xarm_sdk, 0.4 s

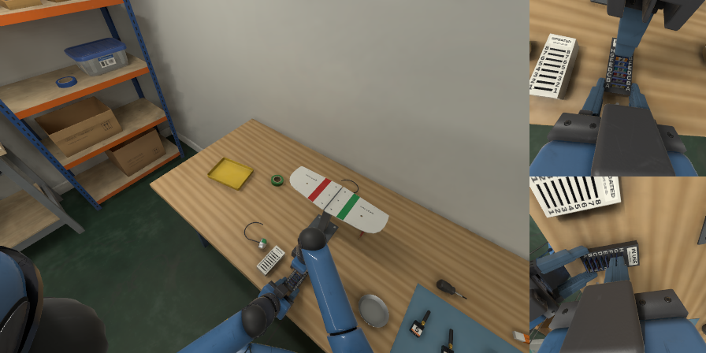R 419 -67 50, -1 1 -100, 84 -54 -1, 1. L 363 -30 21, 64 -43 -64, -55 -83 0, 46. Base. Camera 108 13 872, 66 11 -74, 16 -99 0
right.set_servo_cartesian([419.3, -67.2, 49.5, -179.4, -0.2, 57.3])
right.set_gripper_position(10)
left.set_servo_cartesian([363.3, -30.2, 21.4, 179.6, -49.9, -33.3])
left.set_gripper_position(413)
base.move(0.0, 0.0, 0.0)

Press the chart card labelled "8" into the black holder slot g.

right.set_servo_cartesian([419.3, -67.1, 49.4, -179.4, -0.2, 57.4])
right.set_gripper_position(118)
left.set_servo_cartesian([363.4, -30.2, 21.2, 179.7, -49.8, -33.2])
left.set_gripper_position(323)
